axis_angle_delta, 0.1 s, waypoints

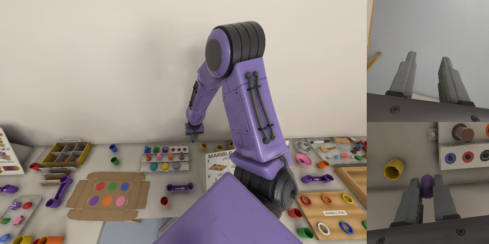R 398 -346 163, -1 0 -100, 50 86 -1, 19. L 267 539 160, 0 0 -100, -90 44 0, 33. Base. Head -38 48. Camera 112 -48 765, 53 -41 -74, -62 -79 0

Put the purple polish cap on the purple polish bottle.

right position: 6.8 8.7 -2.0; rotation: 0.02 -0.01 1.00 21.7; gripper: 0.0
left position: 0.0 0.0 0.0; rotation: -0.60 -0.07 -0.79 0.6
base: 0.0 0.0 0.0
head: 0.2 0.0
